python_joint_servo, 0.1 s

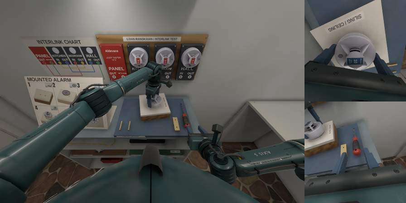R joints 61 59 -118 144 -24 -89 -74, 364 -206 911, 88 -2 -47, -2 -100 1, 46. L joints 73 -5 -69 44 -117 92 -72, 570 -14 904, 0 0 -100, -89 45 0, 99. Torso joints 420. Base. Head -1 45. Camera 110 -1 1350, 71 -1 -71, -1 -100 0
right.servo_j([1.067, 1.034, -2.056, 2.505, -0.416, -1.554, -1.285])
right.gripper.move(0.046)
left.servo_j([1.271, -0.080, -1.212, 0.766, -2.046, 1.607, -1.257])
left.gripper.move(0.099)
torso.move(0.420)
base.move(0.000, 0.000, 0.000)
head.move(-0.009, 0.785)

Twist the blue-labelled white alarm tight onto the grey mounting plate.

right.servo_j([1.068, 1.034, -2.056, 2.504, -0.415, -1.552, -1.285])
left.servo_j([1.289, -0.081, -1.254, 0.751, -2.003, 1.590, -1.658])
left.gripper.move(0.090)
